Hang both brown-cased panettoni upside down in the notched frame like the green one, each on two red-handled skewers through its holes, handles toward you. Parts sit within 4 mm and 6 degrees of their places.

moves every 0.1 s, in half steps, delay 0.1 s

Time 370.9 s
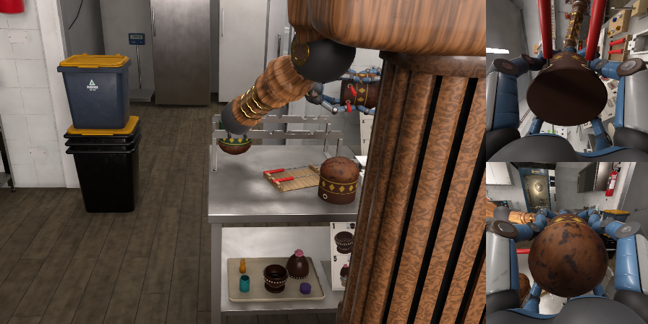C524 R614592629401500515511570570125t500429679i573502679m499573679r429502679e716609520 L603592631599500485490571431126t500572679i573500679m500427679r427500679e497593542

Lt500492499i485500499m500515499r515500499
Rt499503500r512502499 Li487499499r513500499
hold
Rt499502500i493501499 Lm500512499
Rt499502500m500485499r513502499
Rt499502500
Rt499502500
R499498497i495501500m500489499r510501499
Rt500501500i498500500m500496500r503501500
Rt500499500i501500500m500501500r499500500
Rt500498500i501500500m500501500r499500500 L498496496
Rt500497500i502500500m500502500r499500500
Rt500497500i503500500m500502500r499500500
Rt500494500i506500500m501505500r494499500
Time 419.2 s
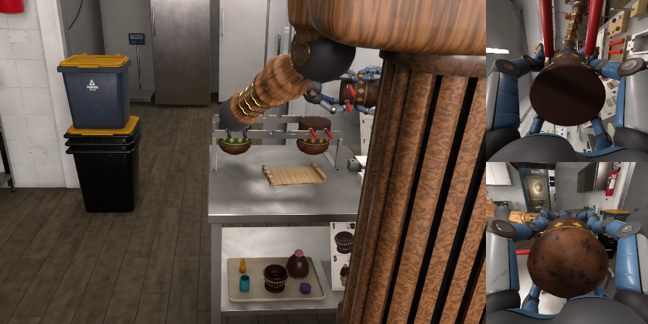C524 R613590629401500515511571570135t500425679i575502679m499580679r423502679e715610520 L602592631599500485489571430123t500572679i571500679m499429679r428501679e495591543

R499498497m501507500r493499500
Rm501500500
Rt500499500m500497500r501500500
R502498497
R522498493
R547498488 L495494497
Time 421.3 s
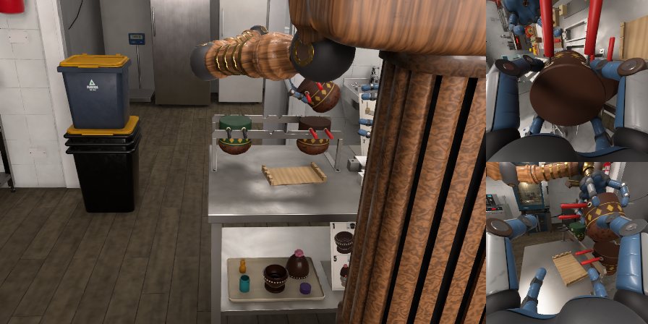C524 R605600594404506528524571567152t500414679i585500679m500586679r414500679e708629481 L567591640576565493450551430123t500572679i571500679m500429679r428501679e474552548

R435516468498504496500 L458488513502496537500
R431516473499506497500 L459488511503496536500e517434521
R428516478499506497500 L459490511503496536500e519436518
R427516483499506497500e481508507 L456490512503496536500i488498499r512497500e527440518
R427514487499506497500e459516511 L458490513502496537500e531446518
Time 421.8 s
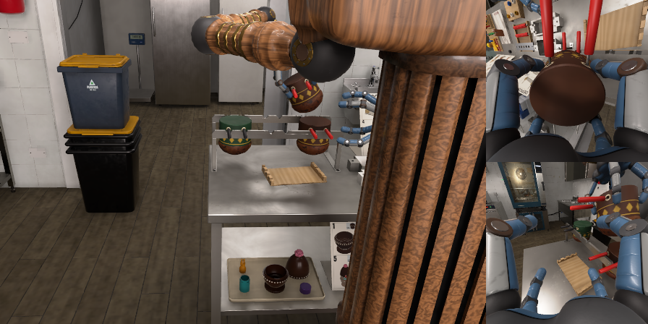C524 R586605586406509533529571564152t500414679i585500679m500586679r414500679e702633477 L555591645550587497438533428123t500572679i571500679m500429679r428501679e476534552

R428514493498506496500e438524509 L459492511502496537500e536450519
R428514496498506496500e434522509 L462492511501498534500e537454520
R427514494499506497500e433520506 L460492509501496534500e540458519
R427514494499506497500e427520502 L462500511503496536500e541468518
R427514494499506497500e422520498 L468526508503498531500e538490518
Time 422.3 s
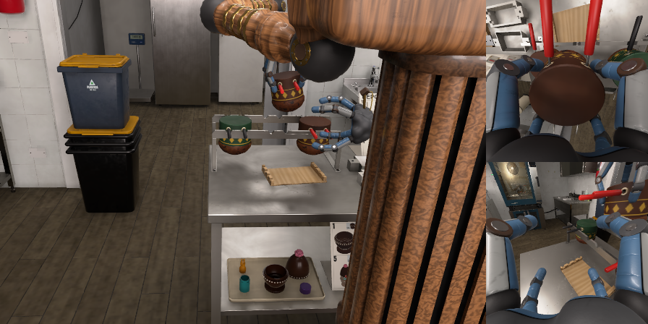C524 R566610585408512538534571562152t500414679i585500679m500586679r414500679e688638479 L542590649518598499433511426123t500571679i571500679m501428679r428500679e482520555

R427516494501506496500e417518495 L478554507502498523500e534514518
R428516496501506496500e413514490 L488574504500498514500e523536516
R427514494498506496500e411512486 L498580499e517544511
R427514494498508496500e407508484 L501580496e512548508
R427514494499508497500 L501578496e512550508
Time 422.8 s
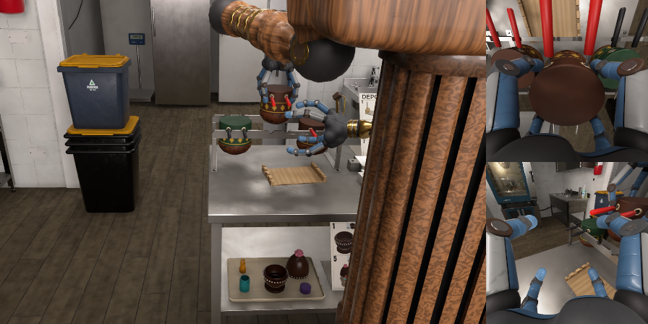C524 R545615585410515542539570560152t500414679i585500679m500586679r414500679e667642477 L535607651500600500434500425123t500571679i571500679m501428679r428500679e488524558

R430514494499506497500 L503576495i487498498r512499498e514546507
R434512494499506497500 L505570496e516544506
R447510496498506499500 L504552498e514540504
R462508496498504499500 L504536498e514528504
R482504495 L502516497e513512506
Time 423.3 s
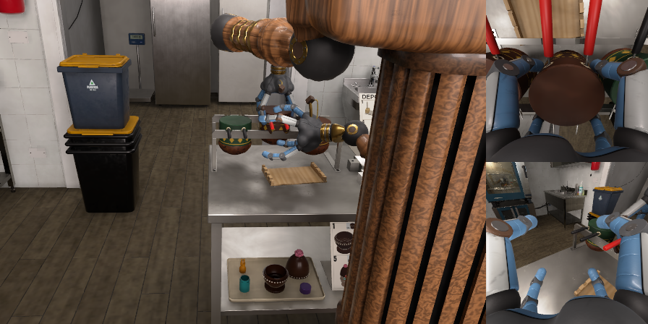C524 R526619584413517547544569557152t500414679i585500679m500586679r414500679e646642472 L535628651500600500434500425123t500571679i571500679m501428679r428500679e489535559

hold
hold
hold
L502494497
hold
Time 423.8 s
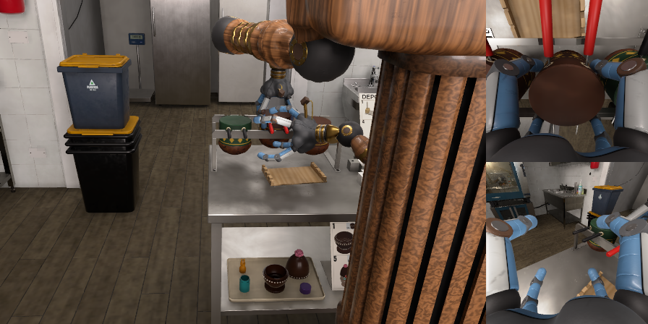C524 R523619584414518547545569556152t500414679i585500679m500586679r414500679e643642471 L535630651500600500434500425123t500571679i571500679m501428679r428500679e490536559

R504498498 L504494498
R506498499
L505492496
hold
hold
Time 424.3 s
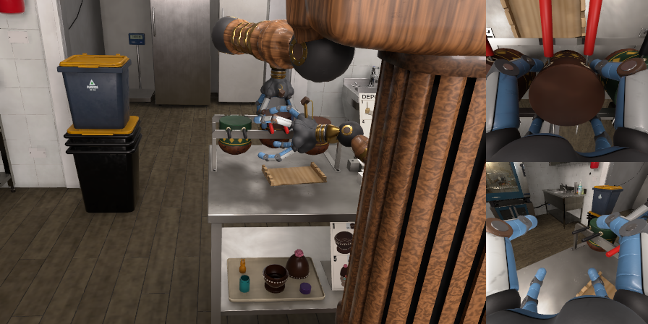C524 R523620584414518547545569556152t500414679i585500679m500586679r414500679e643642471 L536630651500600500434500425123t500571679i571500679m501428679r428500679e490536559

hold
R503498509 L501508498i487497498m499513498r511500499
R502496523 L503520499
R501496527 L504522498
R501498527 L501516498
R501496524 L502512497i488499499m501514499r511499499
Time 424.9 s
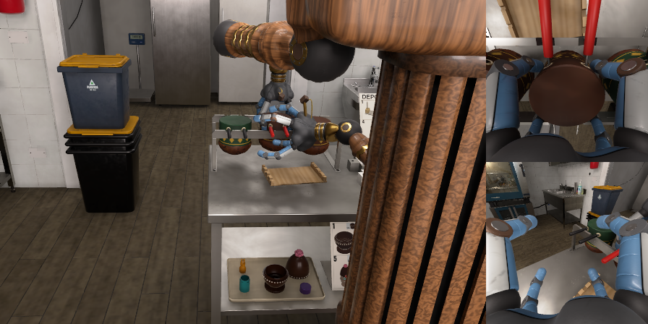C524 R523619589414518547545569556152t500414679i585500679m500586679r414500679e635640470 L536635651500600500434500425123t500571679i571499679m500428679r428500679e491539560

R501496520 L503510495
R503496509
hold
hold
R501498498
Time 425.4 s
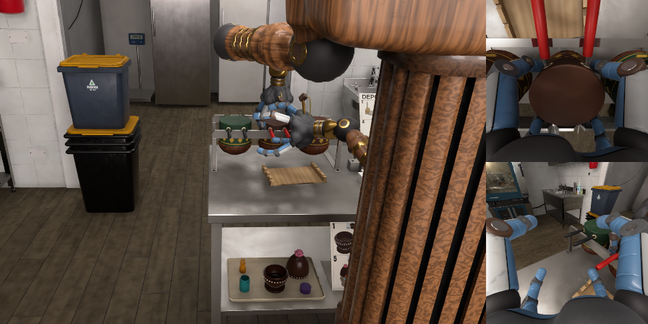C524 R523619593414518547545569556152t500414679i585500679m500586679r414500679e628639471 L535638651500600500434500425123t500571679i571499679m500428679r428500679e491541560

hold
R501498503
R500498507
R501496510 Lt500493500i487499499r511498499
R502498508
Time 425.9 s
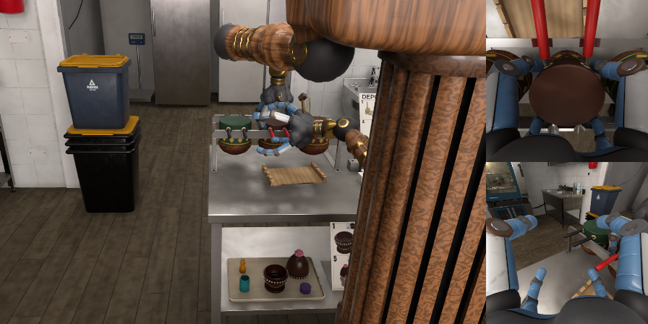C524 R522619595414518547545569556152t500414679i585500679m500586679r414500679e626638471 L535638651500600500434500425123t500571679i571499679m500428679r428500679e491541560

R502498504
hold
hold
L501498498t500495499i490500499m501511499r508498499
Lt500498500i497500500m500504500r503499500
Lt500501500i501500500m500499500r499500500
